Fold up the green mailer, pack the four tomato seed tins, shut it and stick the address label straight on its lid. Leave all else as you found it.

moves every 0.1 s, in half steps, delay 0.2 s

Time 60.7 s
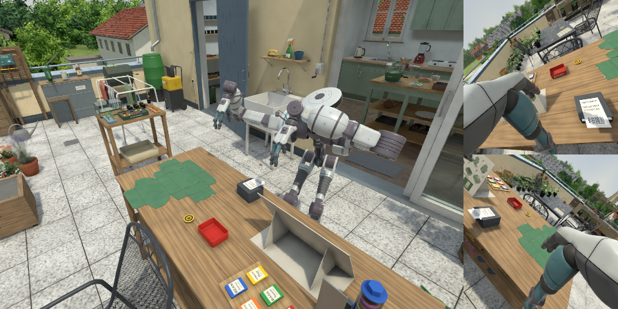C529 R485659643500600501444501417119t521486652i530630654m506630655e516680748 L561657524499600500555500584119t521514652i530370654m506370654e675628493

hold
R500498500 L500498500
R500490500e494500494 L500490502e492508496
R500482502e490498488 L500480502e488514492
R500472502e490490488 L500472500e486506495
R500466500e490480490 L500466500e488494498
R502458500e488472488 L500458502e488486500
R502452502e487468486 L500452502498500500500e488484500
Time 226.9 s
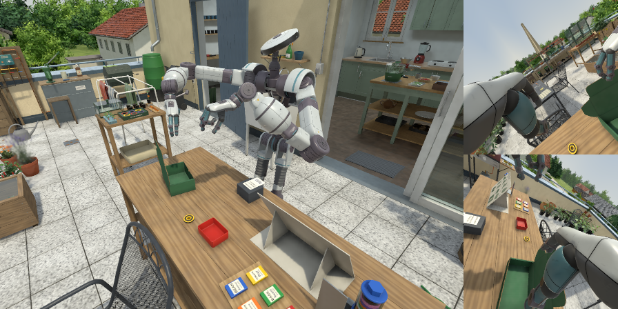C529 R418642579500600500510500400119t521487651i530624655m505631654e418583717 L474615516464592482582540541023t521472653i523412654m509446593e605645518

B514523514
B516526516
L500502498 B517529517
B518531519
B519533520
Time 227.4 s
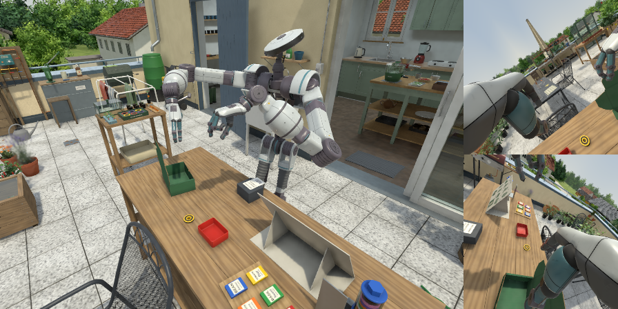C529 R427642556500600500515500401119t521487651i530624655m505631654e420583695 L486615497465592480579540545023t521472653i523412654m509446593e617645505

B520535521
B521537522
B522538523
R500500498 B523539524
B523540525
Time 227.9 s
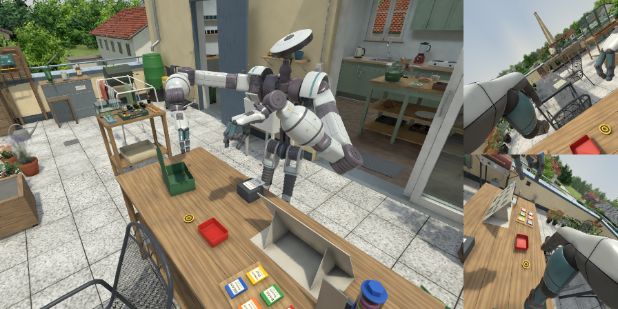C529 R442642524500600500523500403119t521487651i530624655m505631654e425583662 L506615470467592478576540551023t521472653i523412654m509446593e636646489

B523541525
B524542525
B524542525
B524542525
B523541525
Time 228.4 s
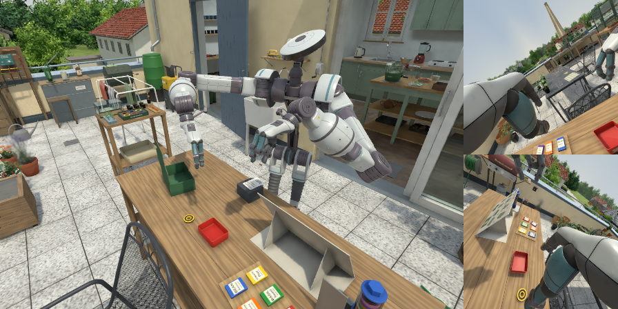C529 R463642489500600500531500405119t521487651i530624655m505631654e433582625 L532615441469592475571540558023t521472653i523412654m509446593e659645471

B523540524
B523539524
B522538523
B521537522
B520535521
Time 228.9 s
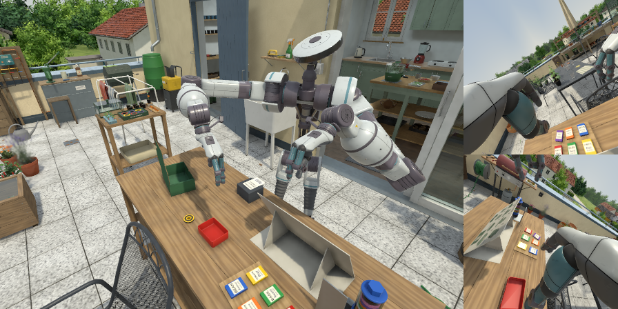C529 R487642457500600500540500408119t521487651i530624655m505631654e445582590 L560615415471592472565540564023t521472653i523412654m509446593e683645457

B519533520
B518531519
B517529518
B516526516
B514523514
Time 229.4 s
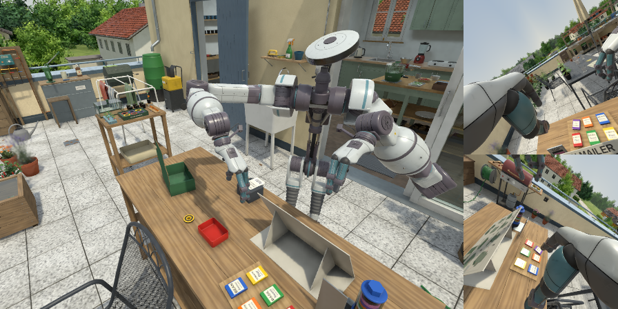C529 R508642432500600500546500411119t521487651i530624655m505631654e457582562 L584615396473592470560540569023t521472653i523412654m509446593e704646446

B512520512
B510518511
B508515509
B507511507
B505508505
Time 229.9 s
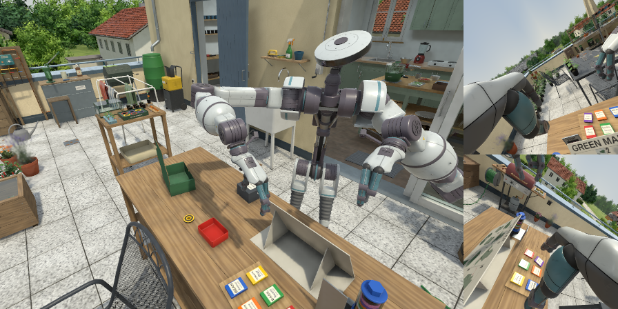C529 R521642419500600500550500413119t521487651i530624655m505631654e463583547 L598615385474592469558540571023t521472653i523412654m509446593e715646441

B503505503
hold
hold
hold
hold
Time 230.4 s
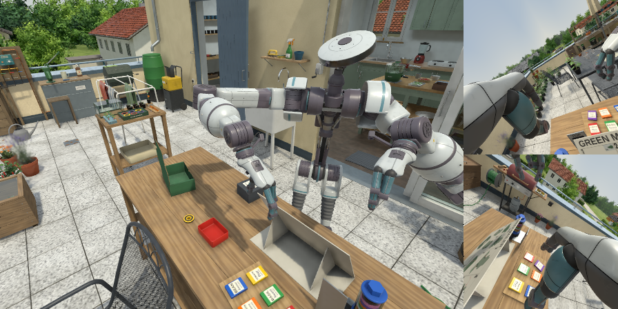C529 R525642415500600500551500414119t521487651i530624655m505631654e467583541 L603615382475592469557540572023t521472653i523412654m509446593e720646439

hold
hold
hold
R500500500 L500500500
hold
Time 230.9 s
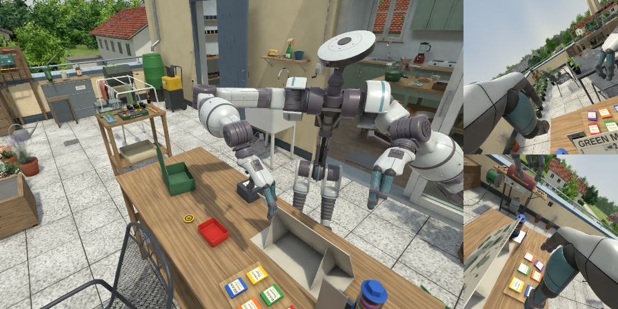C529 R525642415500600500551500414119t521487651i530624655m505631654e466583542 L602615382475592469557540572023t521472653i523412654m509446593e720646440

hold
hold
hold
hold
hold
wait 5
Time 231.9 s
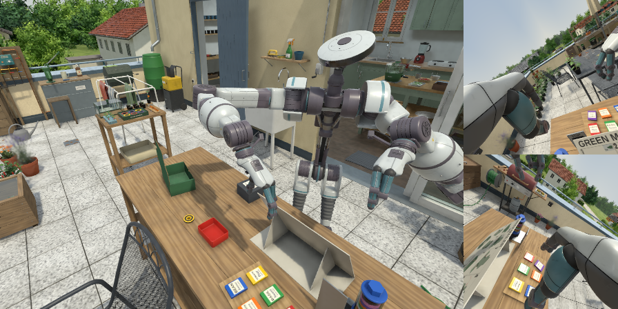C529 R525642415500600500551500414119t521487651i530624655m505631654e467583541 L602615383475592469557540572023t521472653i523412654m509446593e720646440

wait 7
R487538480t500507502i500503499m500499500
R474578459t500511502i500500499m500495500
R470604449t500513501i500496499m500492500e508538460
R470600451t500512500i500494499m500490500e511534462
R476602461t500511500i500495499m500490500e511538468
R483606473t500510500i500494499m500489500e509542472
